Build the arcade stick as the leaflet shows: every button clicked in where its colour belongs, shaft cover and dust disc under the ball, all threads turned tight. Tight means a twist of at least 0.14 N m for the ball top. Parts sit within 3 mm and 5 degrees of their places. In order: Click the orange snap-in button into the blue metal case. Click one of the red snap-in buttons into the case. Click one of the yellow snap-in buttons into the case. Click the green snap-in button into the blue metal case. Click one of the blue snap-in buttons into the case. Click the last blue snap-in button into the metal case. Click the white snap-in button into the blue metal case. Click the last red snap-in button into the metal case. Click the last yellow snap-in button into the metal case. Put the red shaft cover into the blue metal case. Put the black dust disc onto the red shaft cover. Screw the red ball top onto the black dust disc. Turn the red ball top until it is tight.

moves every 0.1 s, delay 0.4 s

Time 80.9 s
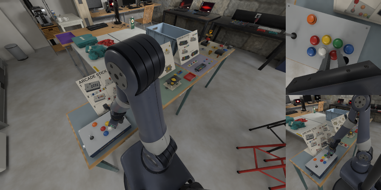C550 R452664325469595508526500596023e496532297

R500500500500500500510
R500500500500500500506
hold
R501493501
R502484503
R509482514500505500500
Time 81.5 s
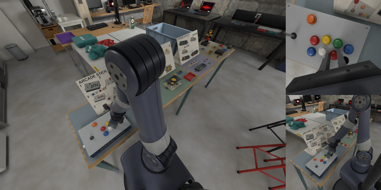C550 R452664325470595508526500596030e496532297

R518487530500510500500
R525494540500514500500
R528498545501515500500
R528500546501515500500
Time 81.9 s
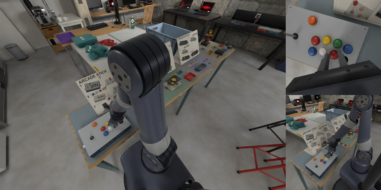C550 R452660325470595508526500597029e500530294

R528501546501515500500
R529501548501516500500
R529500547501516500500
R529500547501516500500
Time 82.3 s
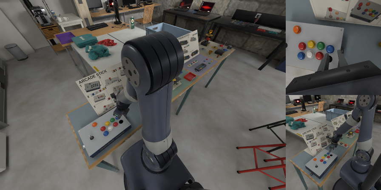C550 R461657341471595514543500590029e504530297

R529500546501515500500
R528503544501515500500
R526506542501515500500
R519514531501511500500
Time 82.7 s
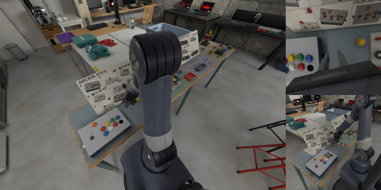C550 R474657363475595521565500576029e507533308

R512522519501506500500
R506522508
R503516502
R501509500
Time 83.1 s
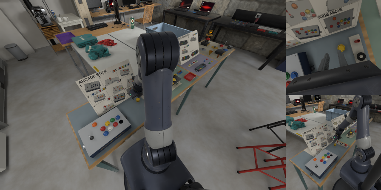C550 R484658380479594526578500562029e509536315

R500505499
hold
hold
hold
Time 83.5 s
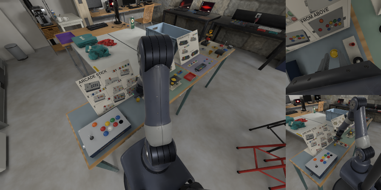C550 R488666385480594527581500558029e509540324

R500500500
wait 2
R500503500
R500507501
R500508501
R500507500
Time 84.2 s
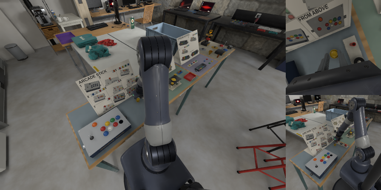C550 R488668385480594528581500558029e508541325

R500505500
R500503500
hold
hold
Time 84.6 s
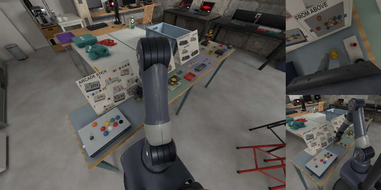C550 R487670385481594528581500558029e508543328

R500500499500500500492
hold
hold
R501500500500500500492
hold
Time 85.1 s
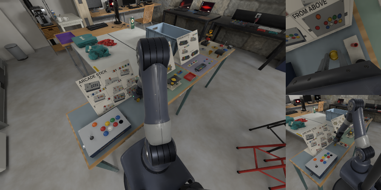C550 R487672386481594528581500558029e508543329

R500500500500500500492
hold
hold
R501490500
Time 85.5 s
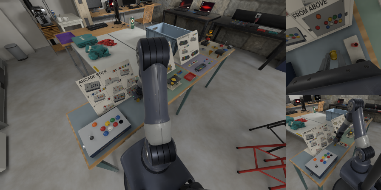C550 R487672385481594528581500558023e508543329

R501479500
R500465499
R498457496
R492461483500496500500
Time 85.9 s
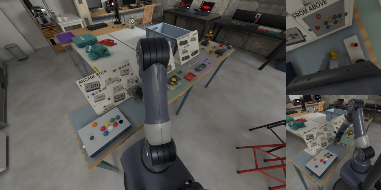C550 R487672386481594528581500558023e508543329

R485471470500491500500
R480484459500487500500
R477495453499486500500
R476500451499486501500
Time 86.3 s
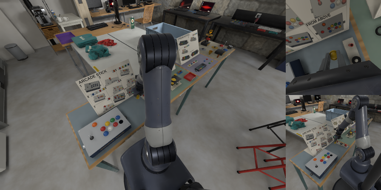C550 R487658385480594528581500558023e510537318

R477500451499486501500
R477500451500486500500
R476500451500485500500
R476500451499485501500
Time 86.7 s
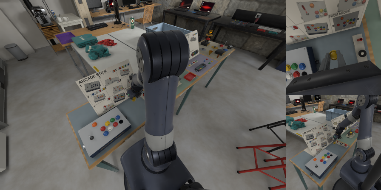C550 R479650369477594524570499571023e510531303

R477501453499486501500
R482506461499489501500
R487511472499492500500
R493513486499495500500
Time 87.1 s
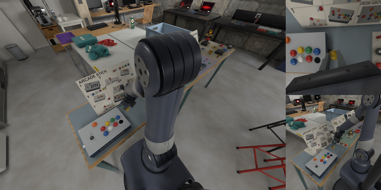C550 R468650345472594518552499586023e511528289

R497512495
R500507500
R501504500
hold
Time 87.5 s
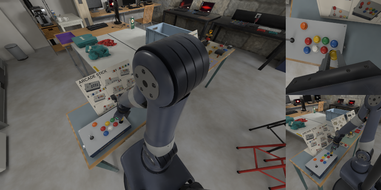C550 R461653331469594514539500592023e510528287

hold
hold
hold
hold
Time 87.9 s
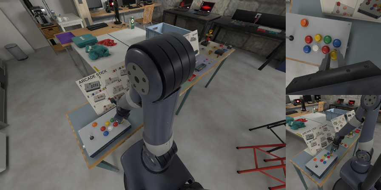C550 R460657329469594512538500593023e507529290

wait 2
R500500501
R499500501
R499501501
R500502501
R500503501
R500504500
R501505500
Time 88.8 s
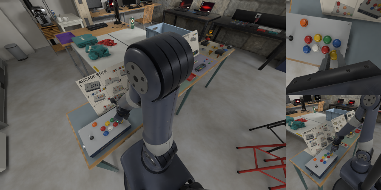C550 R460657330469594512538500593023e506529291

R501505500
R500505500
R500505500
R501504500
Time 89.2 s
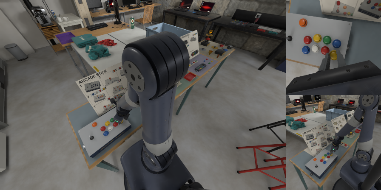C550 R460658330469594512538500593023e505529293

R501505500
R501505500
R500505500
R500504500
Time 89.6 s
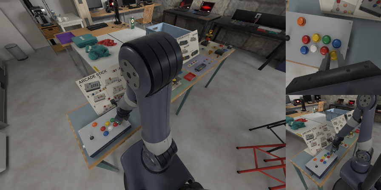C550 R460661330469594513538500593023e503530295

R501505500
R500505500
R500507500
R500508500500500500500
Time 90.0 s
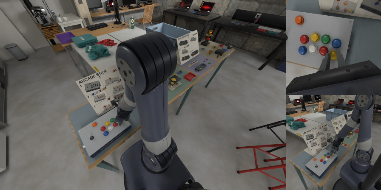C550 R460663330469594512538500593023e501531298

R500500500
hold
hold
hold
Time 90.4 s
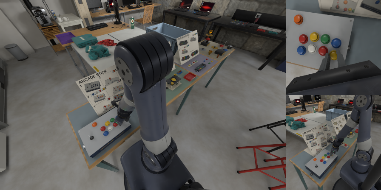C550 R460664330468594513538500593023e500531298

hold
hold
R499500500500500500510
R499500500500500500505
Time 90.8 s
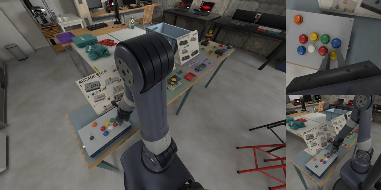C550 R460663330469594513538500593023e501531298

hold
hold
hold
R500500500
R501494501
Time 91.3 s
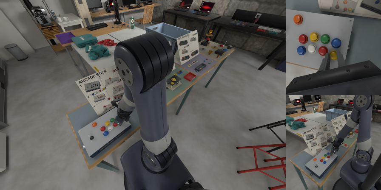C550 R460664330469594513538500592023e500531298

R501487502
R506483511500503500500
R516486525500508500500
R523492537500511500500
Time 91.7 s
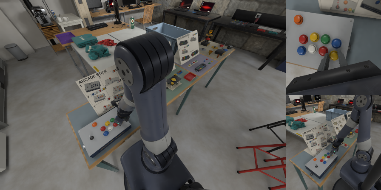C550 R460663330469594513538500593028e500531298

R525497543500512500500
R526500545500513500500
R527501545501513500500
R528501545501513500500
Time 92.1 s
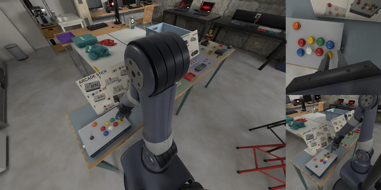C550 R464657338470594515545500589028e506529294

R528501545501513500500
R527501545501514500500
R526501544501514500500
R527501545500513499500
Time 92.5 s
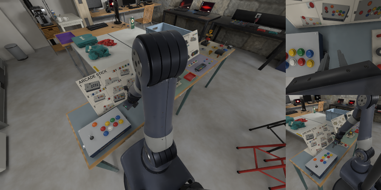C550 R477657359473594521562500578028e508531304

R527501544500513499500
R527502544501513500500
R526503541501513500500
R521508534501511500500
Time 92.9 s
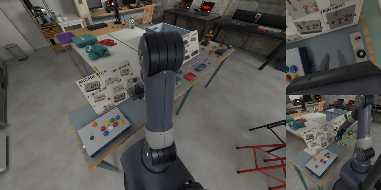C550 R486657376477594526575501566028e510534311

R513517521501506500500
R506519510
R502514502
R500508500
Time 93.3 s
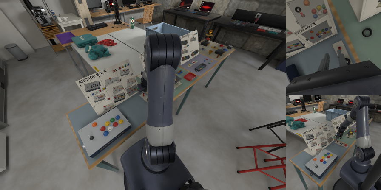C550 R498658394482594530586500550028e513538322

R500505499500501500500
hold
hold
hold
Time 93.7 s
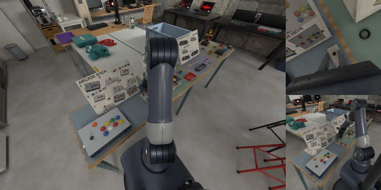C550 R500666398483594531588500548028e514544330

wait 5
R500500499
hold
hold
hold
R500503500
R500507500
R500510500
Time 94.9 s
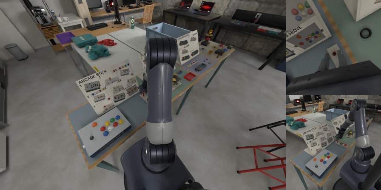C550 R500666398483594531588500547028e514544330

R500511499
R501509499
R501507499
R500505499
hold
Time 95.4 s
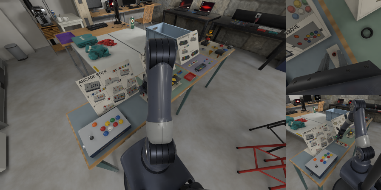C550 R500669398483594531588500547028e514545332

R500500500
R501500500500500500493
hold
hold
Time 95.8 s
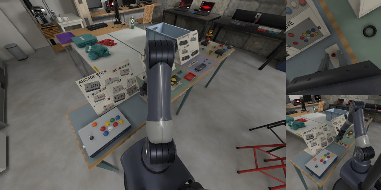C550 R500673398483594531588500547028e514547335

R500499499500500500493
hold
R500499499500500500495
hold
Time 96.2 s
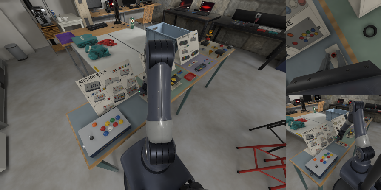C550 R500673398483594531588500547021e514547335

hold
hold
R500500499500500500496
hold
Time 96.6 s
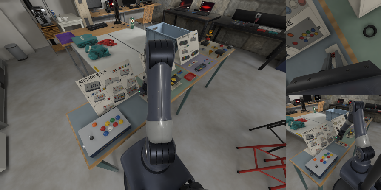C550 R500673398483594531588500547013e514547335

hold
R500492500
R500484500
R500477499
R499472498500499500500
R494466493500497500500
R488462486500495500500
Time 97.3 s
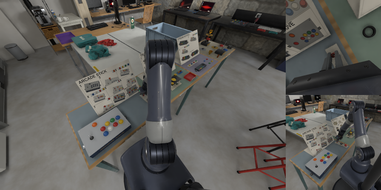C550 R500671398483594531588500547012e514547334

R478473474500491500500
R469486463500487500500
R465493459500485500500
R465494459500485500500
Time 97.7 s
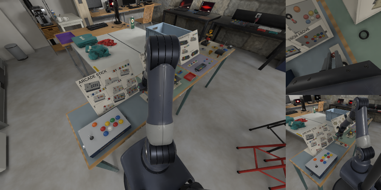C550 R497656395482594530586500550012e514538321

R465494459499485501500
R465494458499485501500
R465494459500485501500
R464494458500485500500
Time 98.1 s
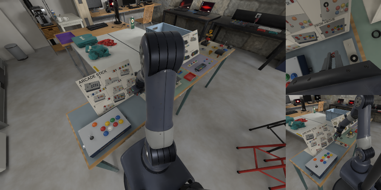C550 R483651379477594527574499567012e510533309

R465494458499485500500
R465494459499485501500
R465494459499485501500
R465494458500485501500
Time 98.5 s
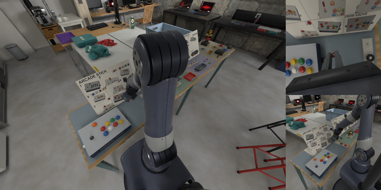C550 R470649363472594522560499580012e508531302

R465495459500486501500
R464494458499485501500
R466494460499485500500
R465494459499485500500
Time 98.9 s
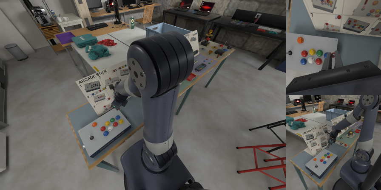C550 R455647345468594515541499591012e507529293

R465494459499485501500
R465494458499485501500
R466494459500486501500
R467496461500486501500
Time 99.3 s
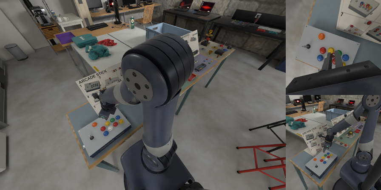C550 R440644327466594508520499598012e506528288

R473504469499489500500
R482513480499492500500
R491515490
R497512497
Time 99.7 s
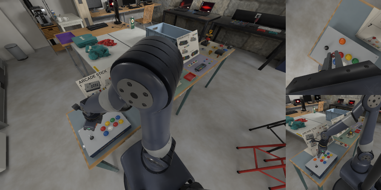C550 R425642309465594500498499600012e502529285

R501507500
hold
R501501500
hold
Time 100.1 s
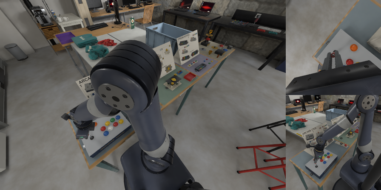C550 R419647301465594496489500599012e495530286

hold
hold
hold
hold
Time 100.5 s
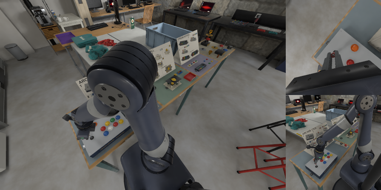C550 R419649301465594496489500599012e493531286

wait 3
R501499501
hold
hold
R501500501
hold
hold
R503500501
R504500501
R503501501
R501502501
R501504501
R501504500
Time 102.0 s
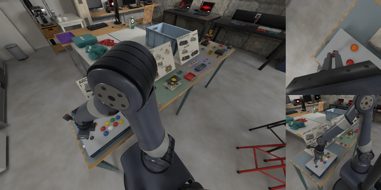C550 R419649301465594496489500599012e493531286

R501505500
R501505500
R501505500
R501504500
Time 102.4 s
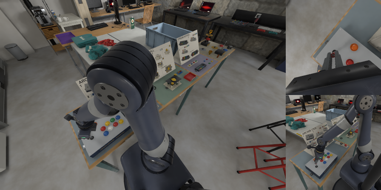C550 R420650302465594496489500599012e492531287

R501504500
R501505500
R501505500
R501505500
